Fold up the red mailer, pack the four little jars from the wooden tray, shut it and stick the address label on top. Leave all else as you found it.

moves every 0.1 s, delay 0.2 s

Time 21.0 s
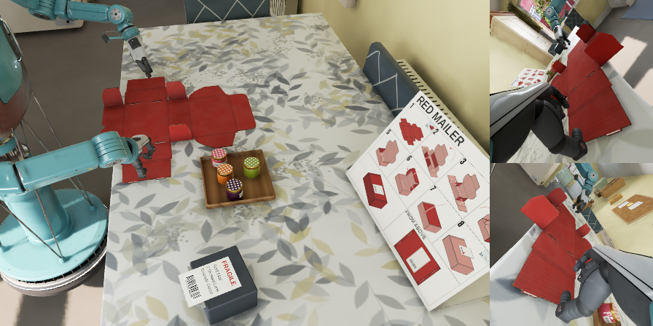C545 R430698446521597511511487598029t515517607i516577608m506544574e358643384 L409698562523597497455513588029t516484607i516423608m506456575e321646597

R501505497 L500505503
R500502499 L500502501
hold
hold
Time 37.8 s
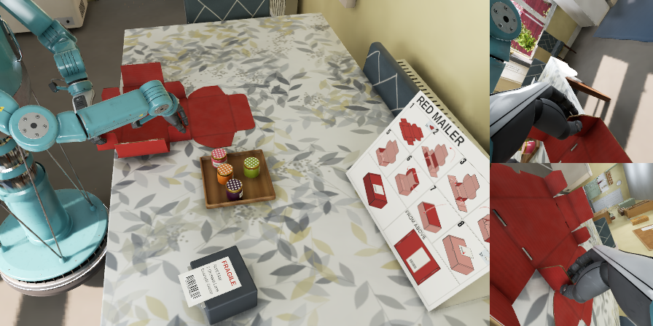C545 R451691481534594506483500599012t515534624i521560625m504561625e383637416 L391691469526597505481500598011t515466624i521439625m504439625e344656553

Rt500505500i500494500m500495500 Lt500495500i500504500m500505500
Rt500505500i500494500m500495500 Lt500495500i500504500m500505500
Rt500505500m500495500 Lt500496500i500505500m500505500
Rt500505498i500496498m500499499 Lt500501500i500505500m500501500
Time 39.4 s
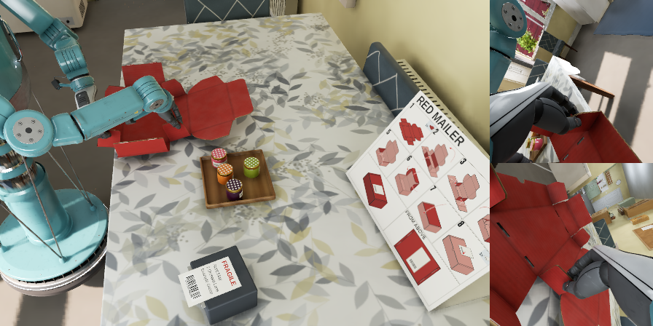C545 R446687480531595505483500599000t514540624i520552625m505553624e382637412 L395688471532595505482501598000t517459624i522447624m503446626e345655555

R478499497499499504500 L522498504501500492500
R479500497499499504500 L520501505501500492500
R479502497500500505500 L520502504502500492500
R480504497500500505500t506524489m500494498 L520503504502499492500
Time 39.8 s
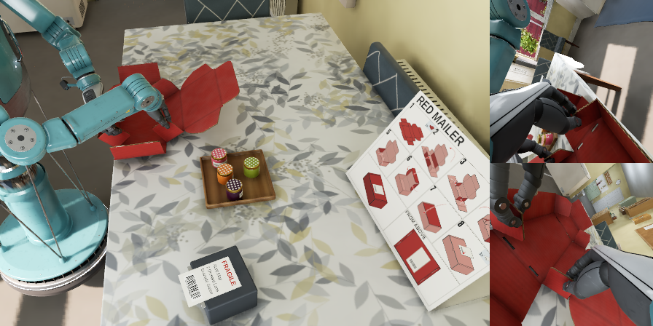C545 R438686478527596504483500599000t513540624i520552625m505553624e379639407 L403686472541591507482501598000t517459624i522447624m503446625e347653555

R481506497499499505500 L520504504501499492500t499475489
R483506498499499505500 L517505504501500493500
R485508498499500504500 L514506504501500494500
R488508498499500503500 L512506502501500494500
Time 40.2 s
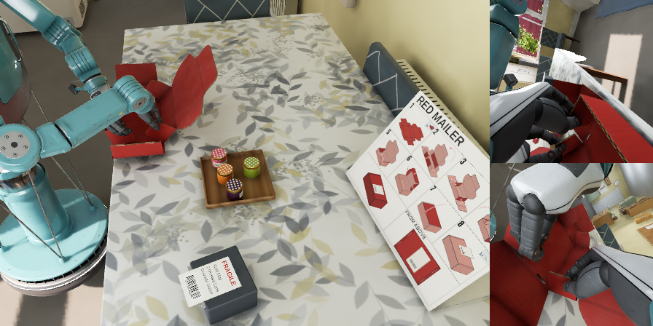C545 R431687477522598504483500599000t513541624i520552625m505553624e376640404 L410688473549587508482501598000t518459624i522447625m503447625e348653555

R490507498499500503500t508524489 L510506502501500495500
R492508499 L508507502501500496500
R493510500 L506509502501500497500
R495508500 L505507502t498476489
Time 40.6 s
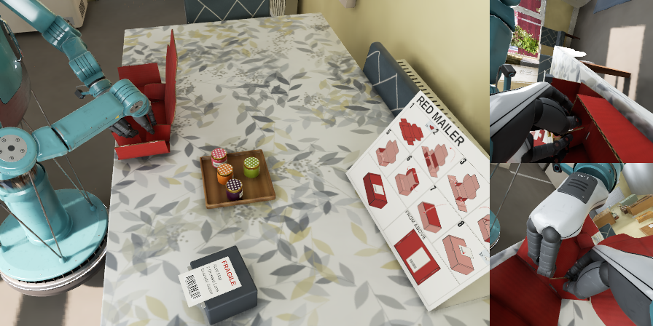C545 R427690476519598503483500599000t513541624i520552625m505553625e375641402 L414690474554584509482501598000t518459624i522447625m503447625e348653555

hold
R498504500500500502500
L502502501
hold
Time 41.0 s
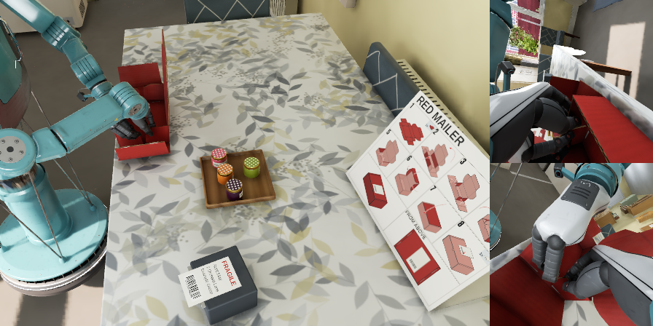C545 R426691476519598503483500599000t514541624i520552625m505553624e374642402 L415692474556583509482501598000t517459624i522447625m503447625e348653554

Lt498482492i498511495m501508496
Rt508522491i499484493m500494498 Lt499494498i499504499m501503499
Rt508521491m500495498 Lt500501500i500499500m500499500
Lt500501500i501499500m500499500
Rt508520492 Lt500502500i501498500m500498500
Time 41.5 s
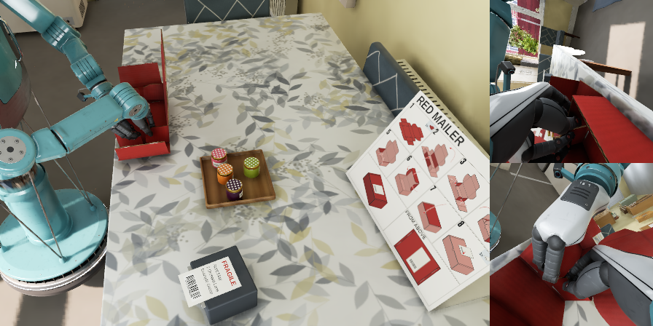C545 R426691476518598504483499599000t514541624i518553625m505553625e374642402 L415692474556583509482501598000t517460624i522446625m503446626e348653554

Lt500502500i500498500m500497500
Lt500506500i500494500m500493500
Lt499507500i499493500m500493500
Li499495501
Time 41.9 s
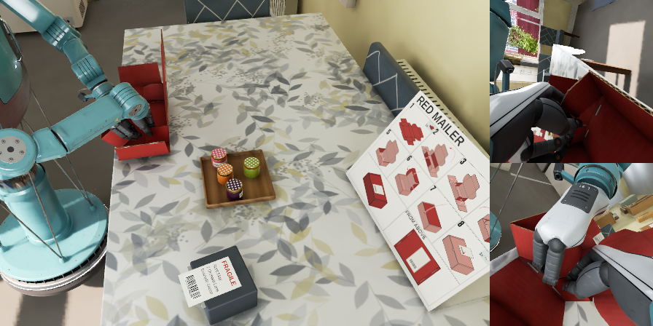C545 R426691476518598504483499599000t514540624i517552625m504553624e374642402 L415692475556582510482501598003t517462624i522444625m503444626e348653554

Lt498503500m501498500
hold
L496496499500499501500
L492492497499499503500
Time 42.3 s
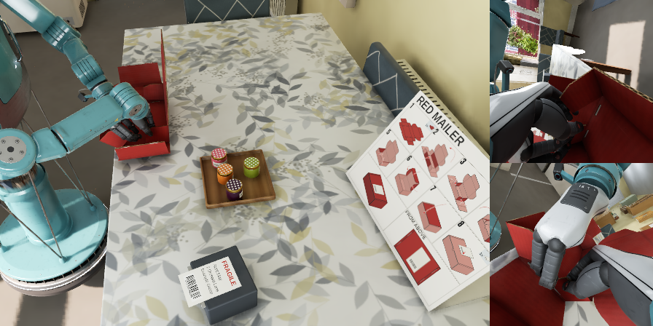C545 R426691476518598504483499599000t514540624i517552625m504553624e374642402 L415692475556582510482501598015t516468624i521438626m504438626e348653554

L488487495499499504500
Rt507520492m500496499 L484484495499499505500
R499505498499499501500 L482481494499499506500
R498509496499498501500 L481480495499499506500
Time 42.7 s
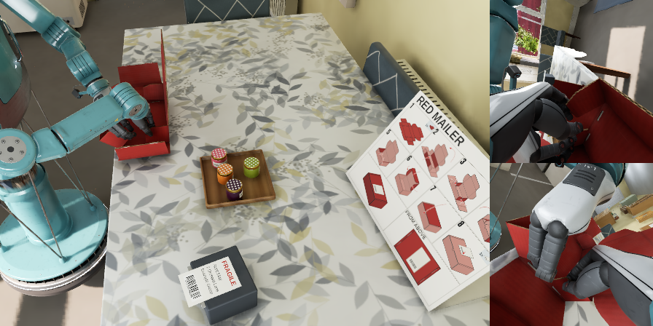C545 R426691476518598504483499599000t514540624i517552625m504553624e374642402 L411688473552585510481501598015t515468624i521438626m504438626e347653554

R500514497 L480478495499499506500
R503519498500499500500 L480477497499500506500
R504521500 L482479505499500506500
R505524499t502519492i503487494m500495497 L486483517499500506500t500502500i500498500m500498500
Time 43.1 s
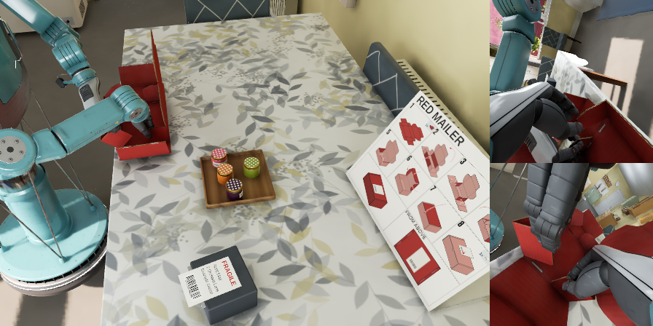C545 R425693476517598504481499598000t515540624i517552625m504553625e374642402 L402680471545589509480501598015t515468624i521438626m504438626e347653553

R505524499 L491489536499500507500t500505500i500495500m500495500
R504521498 L495494552499500508500t500505500
R503515498 L497497561499500508500
R502510497 L497498563499500508500
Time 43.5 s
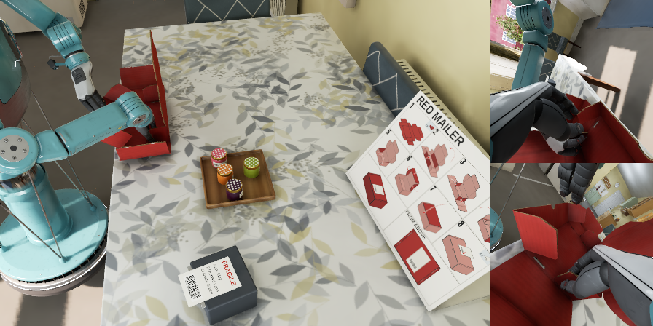C545 R427698476518598505481499598000t518540624i520552625m504553624e374644405 L396673481537593507480501598021t515471624i521435626m504435626e347653560

L498498562499500508500
L498498560499500508500e479485544
L498501551499500507500e479487536
L498506541499500505500
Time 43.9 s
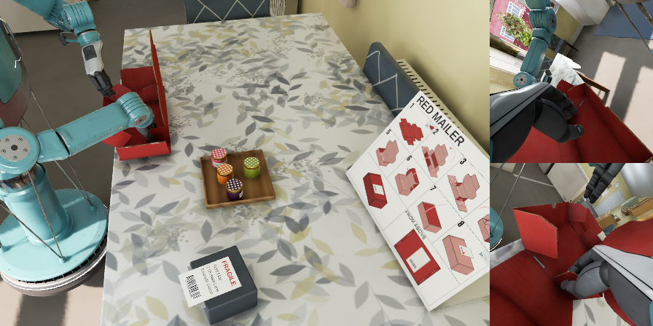C545 R427698476517598505481499598000t518540624i521552625m504553624e374644405 L393672508526596505480500598025t515473624i521433626m504433626e340648581

L499511529
L499513520
L499511514
L500508509
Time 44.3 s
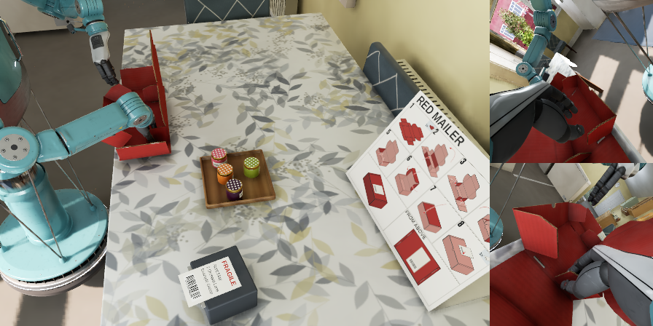C545 R427698477517598505481499598000t518540624i521552625m504553624e374643405 L392675523521598504480501598025t515473624i521433626m504433626e332644594

L500505505
hold
hold
hold
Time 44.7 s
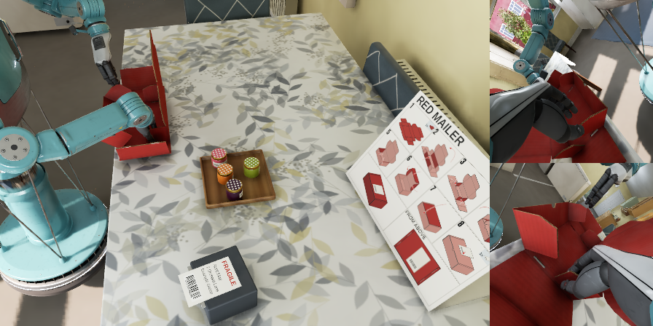C545 R427698477517598505481499598000t518540624i521552625m504553624e374643405 L391677527521598504480500598025t515473624i521433626m504433626e328643597

hold
L502501499
L503501499
hold
L502501500
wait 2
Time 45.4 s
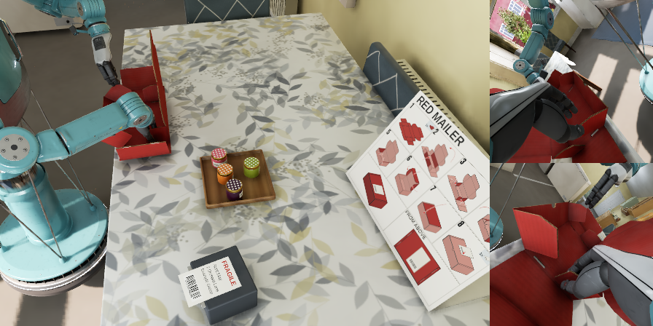C545 R427698476517598505481499598000t518540624i521552625m504553624e374643405 L391677527521598504480500598025t515473624i521433626m504433626e329643596

Rt500521491i499486494m501494498 L502509500t500499500i500501500m500501500
L502517500500499501500t500498500i500502500m500502500
L502521500
L503520500500499500500t500497500i500504500m500503500
L502513500t500495500i500507500m500506500
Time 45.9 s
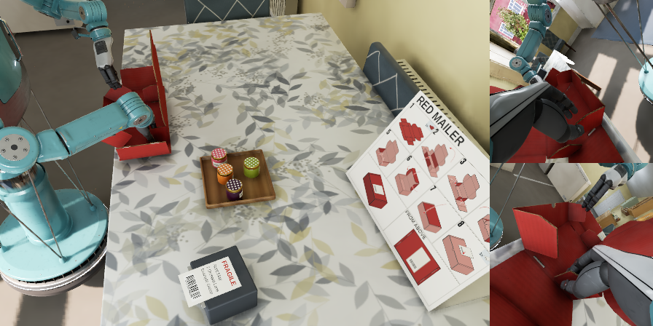C545 R427698476518598505481499598000t518540624i522552625m505553624e374643405 L392682527520598504479500598023t515472624i521434626m504434626e328644596

hold
Lt500495500i500507499m500506499
Lt500495500i500507499m500506499
Li500506500m500506500
